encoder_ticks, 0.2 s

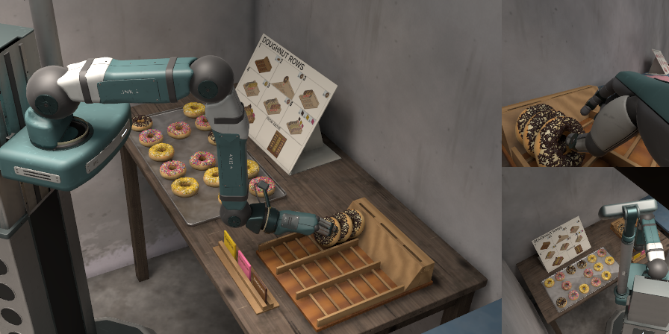R joints -15 76 102 -74 46, 644 187 858, 54 59 -60, 84 -38 39, 20, tips 15 22 124, 15 72 126, 7 43 73. Torso joints 753. Base. Camera 836 -1047 1903, -25 78 -57, 95 31 1
1883,2914,3205,1209,2572,20,15,22,124,15,72,126,7,43,73,753,0,0,2048

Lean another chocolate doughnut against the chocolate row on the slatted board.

1856,2841,3301,1210,2545,20,15,23,124,15,72,126,6,43,73,753,0,0,2048
